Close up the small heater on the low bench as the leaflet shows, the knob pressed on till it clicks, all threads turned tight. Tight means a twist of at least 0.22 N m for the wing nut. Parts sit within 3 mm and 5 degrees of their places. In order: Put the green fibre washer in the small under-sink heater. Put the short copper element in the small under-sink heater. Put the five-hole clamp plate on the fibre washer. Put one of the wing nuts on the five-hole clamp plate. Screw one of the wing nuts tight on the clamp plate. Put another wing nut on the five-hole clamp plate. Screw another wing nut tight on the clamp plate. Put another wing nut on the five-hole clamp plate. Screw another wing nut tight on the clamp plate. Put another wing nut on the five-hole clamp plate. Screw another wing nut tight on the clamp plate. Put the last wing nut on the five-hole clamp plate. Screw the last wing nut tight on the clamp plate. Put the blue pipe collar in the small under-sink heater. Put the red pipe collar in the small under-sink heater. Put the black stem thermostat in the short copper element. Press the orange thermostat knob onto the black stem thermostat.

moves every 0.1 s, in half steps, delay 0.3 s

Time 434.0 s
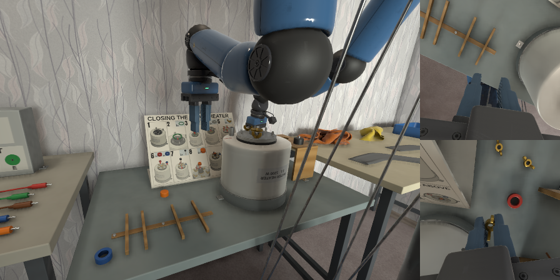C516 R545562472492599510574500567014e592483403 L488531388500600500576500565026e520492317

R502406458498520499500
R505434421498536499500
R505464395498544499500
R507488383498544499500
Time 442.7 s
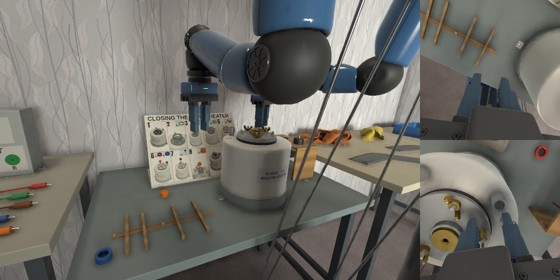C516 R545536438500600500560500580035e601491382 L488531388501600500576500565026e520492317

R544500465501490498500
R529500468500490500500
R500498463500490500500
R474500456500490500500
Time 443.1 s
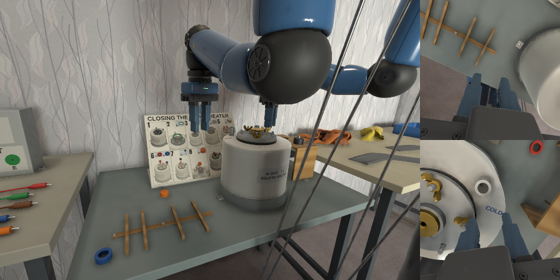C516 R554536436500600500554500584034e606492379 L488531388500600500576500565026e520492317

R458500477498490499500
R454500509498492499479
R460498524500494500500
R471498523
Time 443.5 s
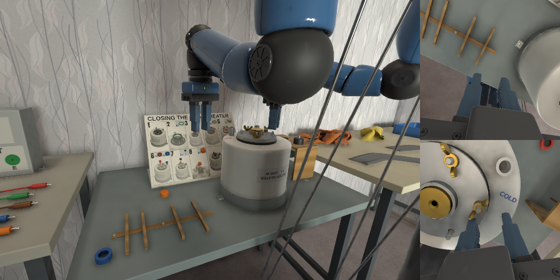C516 R553536428500600500547500588034e610493374 L488531388500600500576500565026e520492317

R492500502
R510500482
R514500483
hold
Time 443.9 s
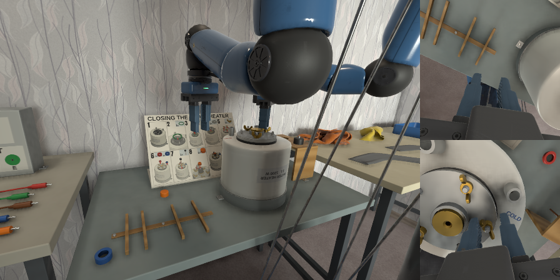C516 R546536432500600500544500590022e604492379 L488531388500600500576500565026e520492317

hold
hold
hold
hold
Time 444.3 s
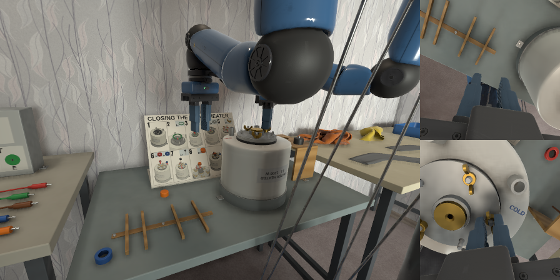C516 R548536429500600500544500590013e606492377 L488531388500600500576500565026e520492317

R500498500500516500500
R503498499500534500500
R503500499500550500500
R500500500500562500500
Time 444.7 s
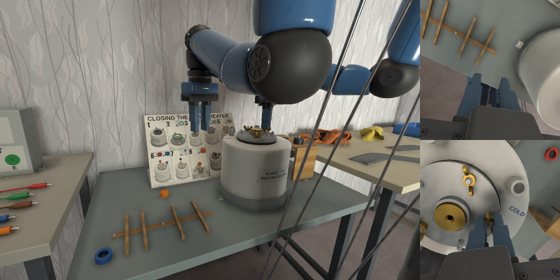C516 R547536430500600500546500589013e606492377 L488531388500600500576500565026e520492317

R498500499500566500500
R498500499500566500497
R500500500500568500509
R500500500500568500500
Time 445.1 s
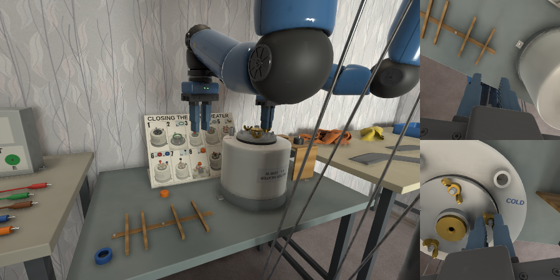C516 R548536429500600500577500563014e606492377 L488531388500600500576500565026e520492317

R500498500500564500500
R500498500500560500500
R500500500502556501500
R500500500502550501500
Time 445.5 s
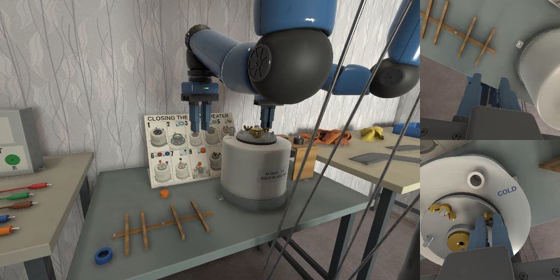C516 R547536430501600500599500517011e606492377 L488531388500600500576500565026e520492317

R498500499500548500500
R498500499500550500500
R500500500500550500500
R500500500500550500500
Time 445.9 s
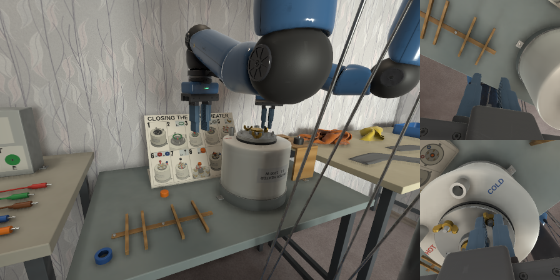C516 R547536430500600500597500475013e606492377 L488531388500600500576500565026e520492317

R500500500500550500500
R498500499500548500500
R498500499500538500500
R500500500500500500500
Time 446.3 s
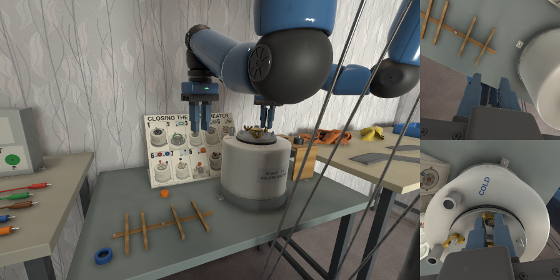C516 R547536430501600500578500438015e606492377 L488531388500600500576500565026e520492317

hold
hold
hold
hold
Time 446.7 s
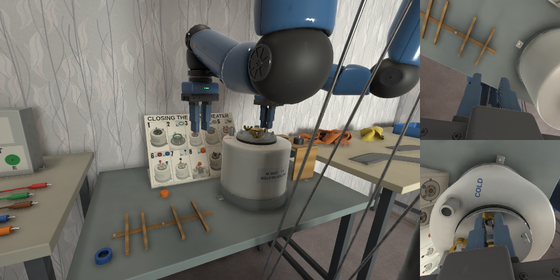C516 R547536429501600500573500432014e606492377 L488531388500600500576500565026e520492317

R500500500500504500500
R500500500500514500500
R500500500499524502500
R500500500501518503500
hold
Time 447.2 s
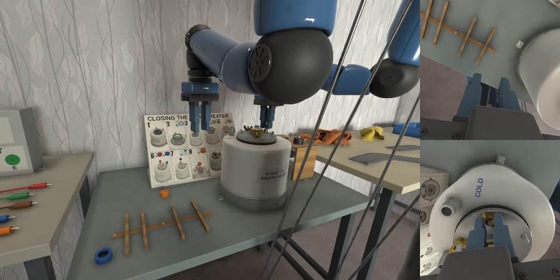C516 R547536430501600500571499430014e606492377 L488531388500600500576500565026e520492317

hold
R500494500501488498510
R500490500501472498500
R500486500500468500500
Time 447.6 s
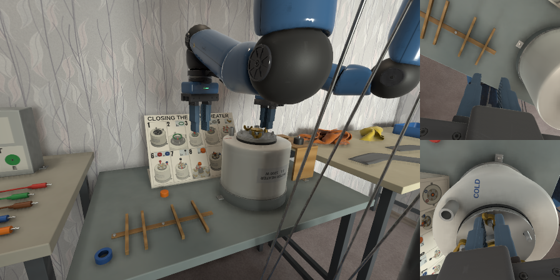C516 R547536429499600500566500425016e606492377 L488531388500600500576500565026e520492317

R499484502500468500500
R497478510502476501500
R495472527503478504504
R489480562503462506500
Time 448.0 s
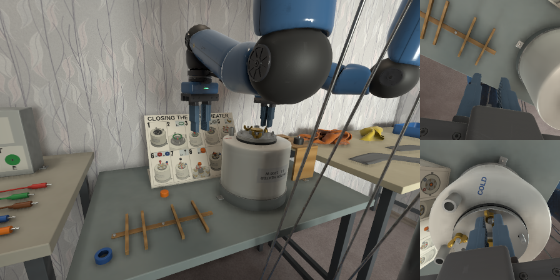C516 R547534430500600500580500440017e606492377 L488531388500600500576500565026e520492317

R481496597506442510500
R479506614511430513500
R480512617514426512500
R478520616517426511500
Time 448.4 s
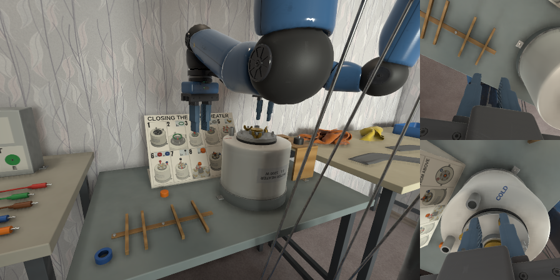C516 R545530440496600502593505463028e602491381 L488531388500600500576500565026e520492317

R476526615518428512500
R479528614522428510500
R479530614525428509500
R479532609525432509500
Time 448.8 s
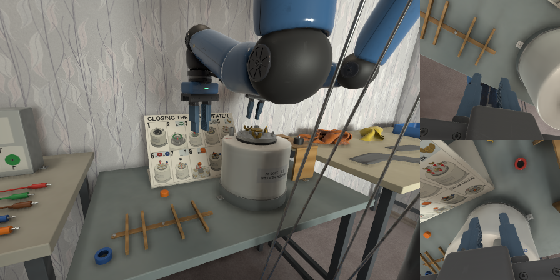C516 R540534465484598506597515520028e596487395 L488531388500600500576500565026e520492317

R481530601524436506500
R485522578520450504500
R490512552514468503500
R494506524508484502500
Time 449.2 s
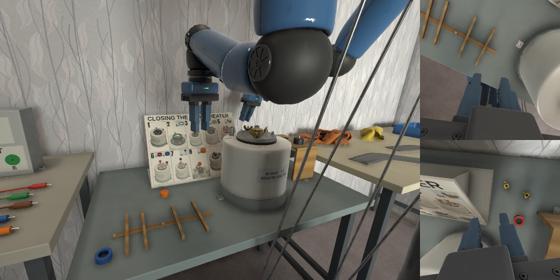C516 R536541490472595511572513568028e591478411 L488531388500600500576500565026e520492317

R499500506504496500500
R501500498
hold
hold
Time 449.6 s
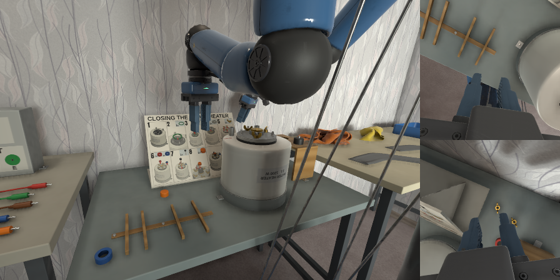C516 R534543500468594513555507583028e588470423 L488531388500600500576500565026e520492317

hold
R500504500 L500502500
R500510500e500512500 L500510500e500512500
R501522498e501526498 L501522498e500526500
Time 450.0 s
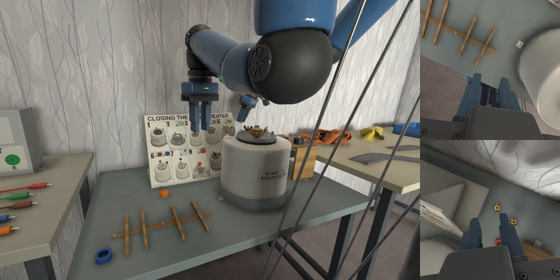C516 R534543500468594514556507583028e588470422 L488531388500600500576500565026e520492317

R501534498e501538498 L500534500e500536500
R500542500e499538502 L500544500e500540500
R499552502e498538504 L500552500e502540496
R500548500e499538502 L500546500e501540498
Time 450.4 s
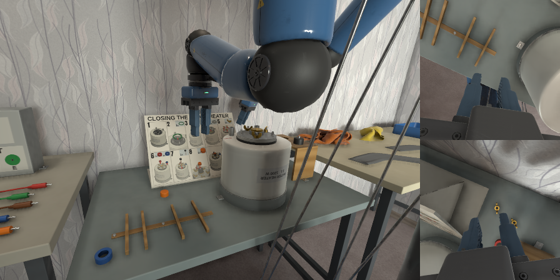C516 R534547500468594514556507583028e588473422 L488535388500600500576500565026e520495317

R500540500e500540500 L500540500e500540500
R500536500e500540500 L500538500e500540500
R500538500e500540500 L501538498e500540500
R500540500e500540500 L500540500e500540500
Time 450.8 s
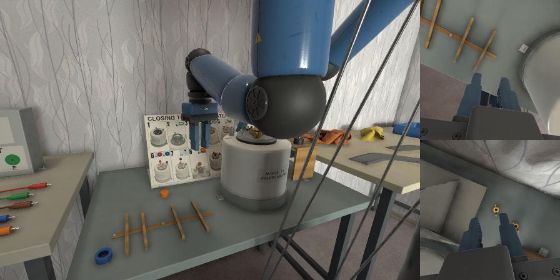C516 R534558500468594514556507583028e588481423 L488545388500600500576500565026e520504317

R500540500e500540500 L500540500e500540500
R500538500e500540500 L500538500e500540500
R500538500e501540498 L500538500e500540500
R500538500e501542498 L500538500e500540500
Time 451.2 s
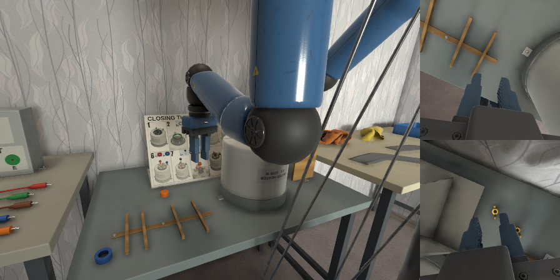C516 R534567500468594514556507583028e587490423 L488555388500600500576500565026e520513317

R500538500e501542498 L500538500e500540500
R501540498e501542498 L500538500e500540500
R501540498e500540500 L500538500e500540500
R500536500e500540500 L500536500e500540500
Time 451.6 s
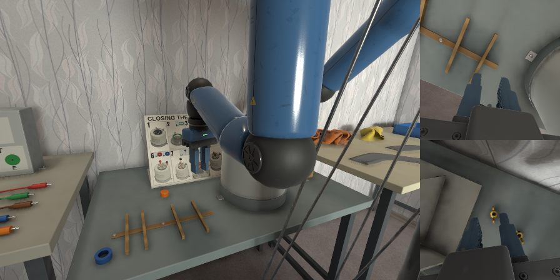C516 R534576500468594514556507583028e587499423 L488563388500600500576500565026e520522317

R500528500e502542496 L501530498e499540502
R500516500e502532496 L501518498e499530502
hold
R500500500 L500500500
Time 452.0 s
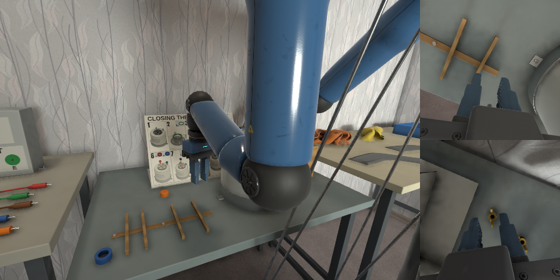C516 R534584500468594514556507583028e588508423 L488572388500600500576500565026e520531317

hold
hold
R496522498506494497500
R494544499511488492500
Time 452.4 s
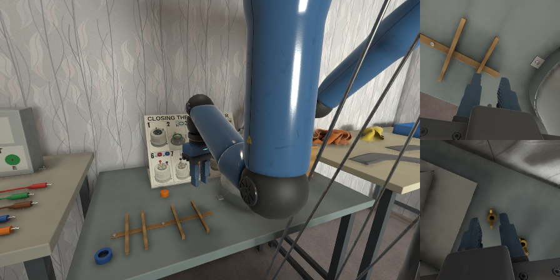C516 R534586500468594514556507583028e588512422 L488573388500600500576500565026e520535317

R496548500507492495500
R497540501
R500524500
hold
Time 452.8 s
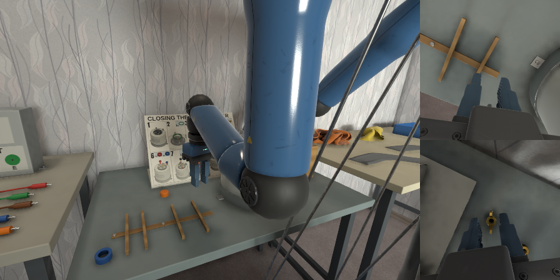C516 R533592500470594517551501586028e586512423 L488573388500600500576500565026e520535317

hold
R501500498500500500480
hold
R500500500
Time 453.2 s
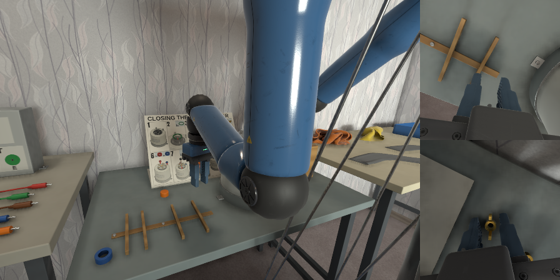C516 R533596500470594517551501586028e585508425 L488573388500600500576500565026e520535317

hold
hold
hold
hold
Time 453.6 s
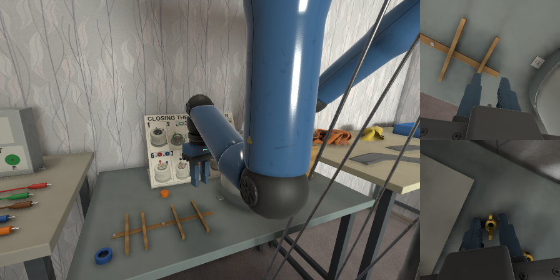C516 R533596500470594517551501586018e585509425 L488573388500600500576500565026e520535317

hold
R500496500 L500496500
R500488500e501492498 L500488500e500490500
R500476500e501476498 L500478500e500476500
R500464500e501466498 L500466500e500464500
R501456498e503466495 L501456498e499460502
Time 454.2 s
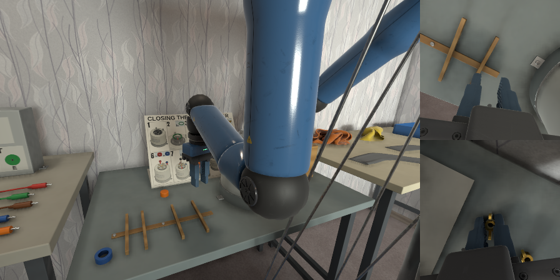C516 R533596500470594517551501586015e585509425 L488573388500600500576500565026e520535317

R501450498e504468493 L501450498e499460502
R500454500e502466496 L500456500e499460502
R500460500e501462498 L500460500e500462500
R500462500e501462498 L500462500e500462500
